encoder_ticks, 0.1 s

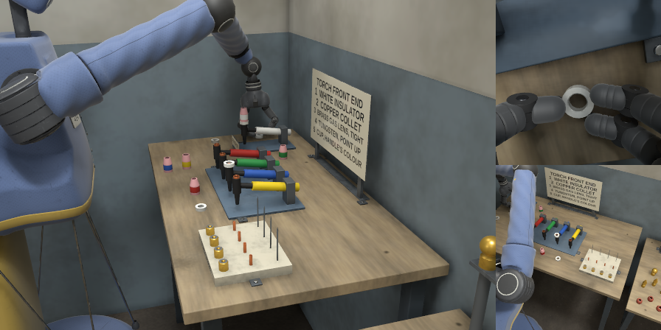R joints 113 -18 -121 69 -67 30 14, 783 304 17, 7 -10 -99, -95 29 -9, 19, tips 0 -23 159, 15 20 161, -15 17 161. Torso joints 537. Base. Camera 299 -1420 611, 23 90 -37, 97 -25 -2
3339,1843,668,2836,1288,2386,2205,19,0,-23,159,15,20,161,-15,17,161,537,0,0,2048

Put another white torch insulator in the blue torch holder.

3363,1849,686,2837,1263,2406,2216,4,0,-16,156,15,13,158,-15,11,158,538,0,0,2048
